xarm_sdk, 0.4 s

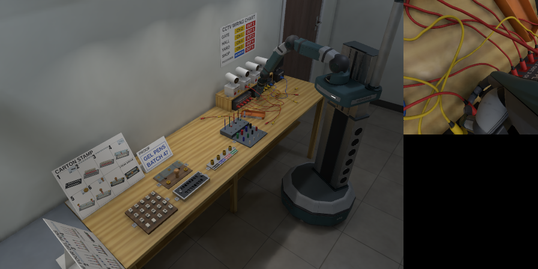R 242 -589 23, -39 -60 -70, 70 31 -65, 2, tips 18 33 107, 19 53 110, 6 45 62. Base. Camera 1374 1298 1243, -25 -77 -59, -93 35 -6
arm.set_servo_cartesian([241.8, -588.8, 23.3, -137.3, 17.4, 129.0])
arm.set_gripper_position(13)
arm.move_thumb(18.3, 32.9, 107.4)
arm.move_index(19.4, 53.5, 110.0)
arm.move_middle(6.3, 45.4, 61.7)
base.move(0.0, 0.0, 0.0)

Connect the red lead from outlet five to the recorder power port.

arm.set_servo_cartesian([244.9, -593.8, 23.5, -137.3, 17.5, 129.0])
arm.set_gripper_position(0)
arm.move_thumb(18.4, 39.5, 102.8)
arm.move_index(21.1, 41.4, 101.9)
